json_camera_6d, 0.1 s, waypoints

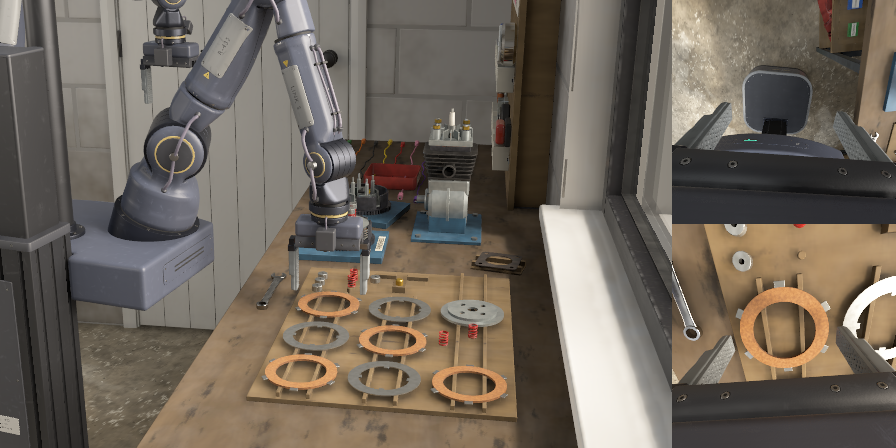R -12 106 1647, -1 95 31, 99 5 -15, 110. L -348 -266 2013, 0 95 31, 94 11 -31, 110. Base. Camera 668, 0 -95 -31
{"right": {"position": [-0.012, 0.106, 1.647], "rotation": [0.157, -0.309, 0.938, 0.988, 0.055, -0.147], "gripper": 0.110}, "left": {"position": [-0.348, -0.266, 2.013], "rotation": [0.332, -0.292, 0.897, 0.943, 0.108, -0.315], "gripper": 0.110}, "base": [0.000, 0.000, 0.000]}

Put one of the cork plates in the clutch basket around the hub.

{"right": {"position": [-0.012, 0.115, 1.646], "rotation": [0.153, -0.307, 0.939, 0.988, 0.051, -0.144], "gripper": 0.110}, "left": {"position": [-0.348, -0.266, 2.014], "rotation": [0.332, -0.293, 0.897, 0.943, 0.107, -0.315], "gripper": 0.110}, "base": [0.000, 0.000, 0.000]}
